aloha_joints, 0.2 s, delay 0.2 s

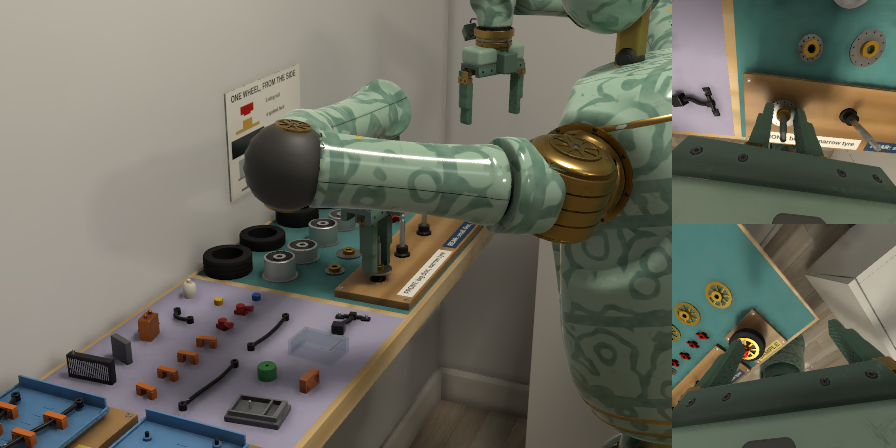R joints 138 61 -108 109 -111 118 -155, 483 -313 131, 0 0 -100, -32 -95 0, 110. L joints 121 53 -99 134 132 -104 118, 395 193 41, 0 0 -100, 8 -100 0, 27. Torso joints 196. Camera -272 1196 558, 55 -75 -36, -81 -59 -1
[2.105, 0.921, -1.728, 2.344, 2.297, -1.811, 2.056, 0.24, 2.410, 1.066, -1.878, 1.904, -1.945, 2.059, -2.701, 1.00, 0.196]

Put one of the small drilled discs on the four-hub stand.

[2.194, 0.919, -1.711, 2.327, 2.416, -1.852, 2.057, 0.24, 2.410, 1.066, -1.878, 1.904, -1.945, 2.060, -2.701, 1.00, 0.196]
